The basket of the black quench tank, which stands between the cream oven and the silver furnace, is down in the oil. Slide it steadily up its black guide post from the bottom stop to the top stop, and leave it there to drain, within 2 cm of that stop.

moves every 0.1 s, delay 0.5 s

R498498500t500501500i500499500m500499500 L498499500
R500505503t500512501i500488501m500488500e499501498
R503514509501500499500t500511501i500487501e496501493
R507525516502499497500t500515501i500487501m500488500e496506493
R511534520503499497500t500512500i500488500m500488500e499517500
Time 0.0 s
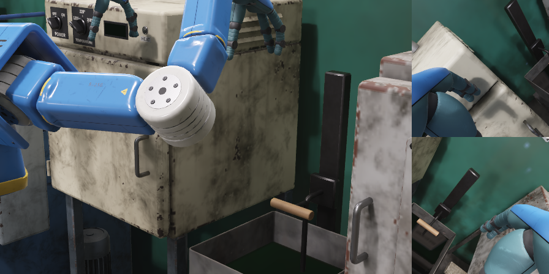C517 R524551556500600500577500564096t515488623i521606624m504606625e490560483 L447554632500600500424500435096t515512623i521394624m504394625e366512673

R513539524503499497500t500513500i500489500m500488500
R514542527503499497500t500512500i500490500m500488500
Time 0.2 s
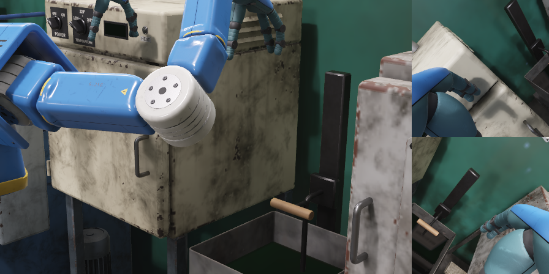C517 R524552557500600500577500564096t515491624i521602625m504604625e490560483 L447554632500600500424500435096t515512623i521394624m504394625e366512673

R515543529503498496500t500511500i500490500m500488500
R515544529503498496500i500495500m500498500
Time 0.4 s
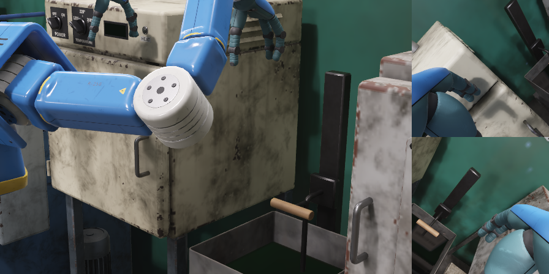C517 R526557560502600501576498565079t515500624i521593625m504595625e489561481 L447554631500600500424500435096t515512623i521394624m504394625e366512673

R514542528504499496500t500502500i500496500m500495500e502530513
R514543528504499496500t500501500i500497500m500498500e501532514
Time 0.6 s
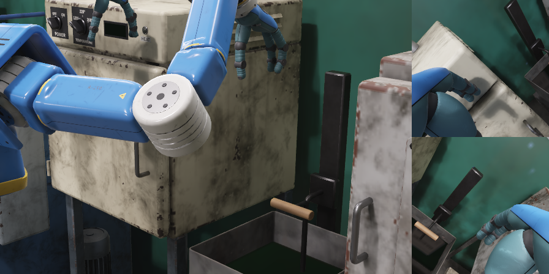C517 R529565565503600503576495565064t515507624i521585626m504587625e489566482 L447554631500600500424500435096t515512623i521394624m504394625e366512673

R514544527503499496500t501513498i500489498m500492499e500530514
R514544527503499496500t500501500i500498500m500499500e500529517
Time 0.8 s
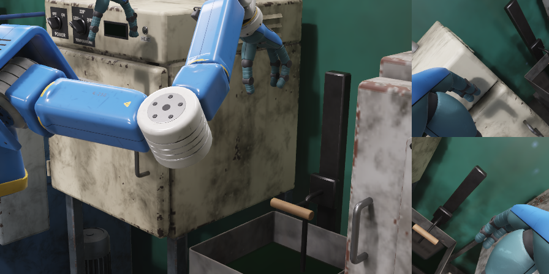C517 R533575571506600505575492566051t515514624i521580626m504580625e490571484 L447554632500600500424500435096t515512623i521394624m504394625e366512673

R514544527503499496500i500502500
R514544526504499496500
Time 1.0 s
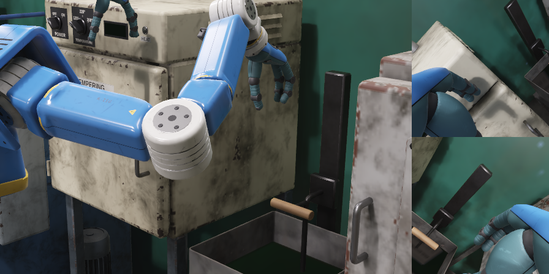C517 R536584577508599508574489566046t515518624i521577626m504579625e490577487 L447554632500600500424500435096t515512623i521394624m504394625e366512673

R514546525504498496500
R514546523503498496500e494528518
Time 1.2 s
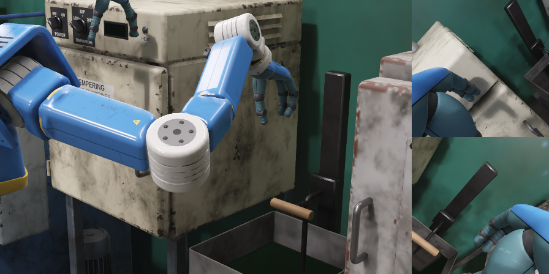C517 R540593582510599510573485567040t515519624i521573625m504576625e490583490 L447554631500600500424500435096t515512623i521394624m504394625e366512673

R512543520503499496500e496521516
R510540518503499496500e498512511
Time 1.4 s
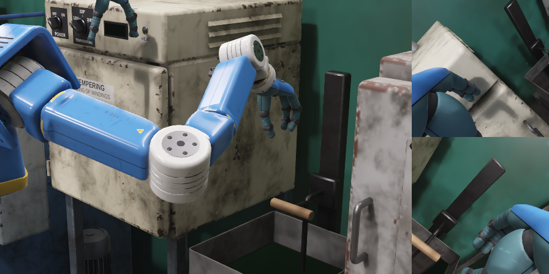C517 R543603588513598512572482567037t515521624i521572625m504575625e490589493 L447554632500600500424500435096t515512623i521394624m504394625e366512673

R508532513503499497500m500499500
R506523509502500498500
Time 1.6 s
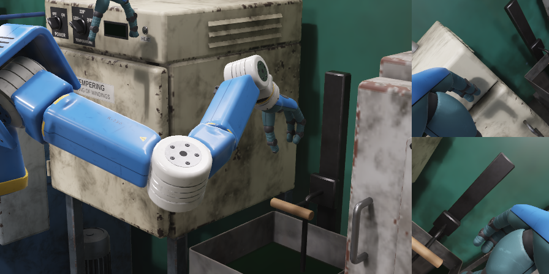C517 R547613594515598515571479567042t515519624i521575625m504576625e490594496 L447554632500600500424500435096t515512623i521394624m504394625e366512673

R502513505501500498500
R499504502
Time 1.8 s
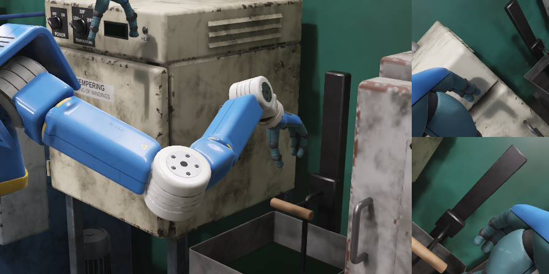C517 R550622598517597517570476568042t515519624i521575625m504576625e489599500 L447554632500600500424500435096t515512623i521394624m504394625e366512673

hold
hold
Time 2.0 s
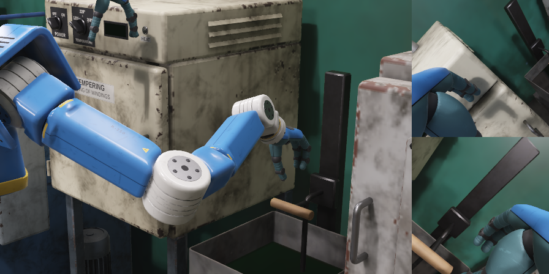C517 R552630601519596519569473568042t515518624i521575625m504576625e488600501 L447554632500600500424500435096t515512623i521394624m504394625e366512673

hold
R499498500
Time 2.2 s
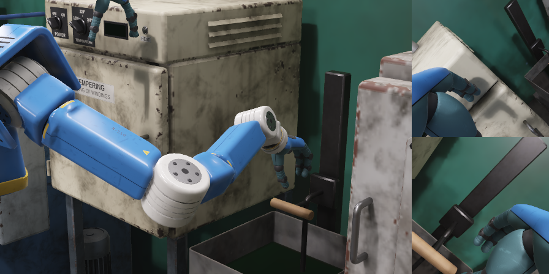C517 R553634602520596520568472567042t515518624i521575625m504575625e488602503 L447554632500600500424500435096t515512623i521394624m504394625e366512673

R500501502
R504511508e502501510
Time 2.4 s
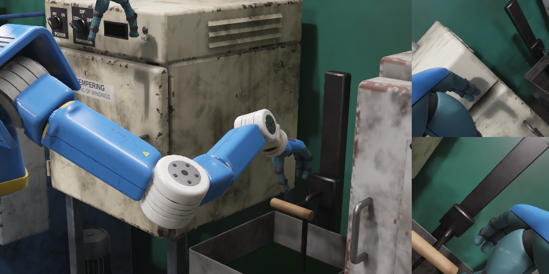C517 R553634602521596520568471567042t515518624i521575625m504575625e488602503 L447554632500600500424500435096t515512623i521394624m504394625e366512673

R508523514e505499517
R512536517500500501500
R512542517e502506526
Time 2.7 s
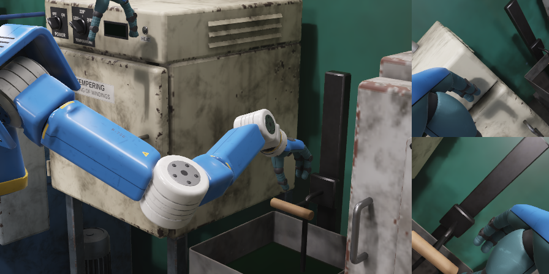C517 R553634602521596520568471567042t515518624i521575625m504575625e488602503 L447554631500600500424500435096t515512623i521394624m504394625e366512673

R509542513e501505524
R507535509t500501500i500499500
